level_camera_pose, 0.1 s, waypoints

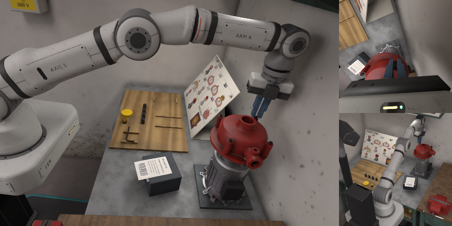R 313 344 524, 0 100 0, 97 0 -22, 9. Base. Camera 637, 6 58 81, 99 -11 0
R578586381500600500597500478009 B500500500

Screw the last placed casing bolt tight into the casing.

R579586380500600500537500407000 B499500500
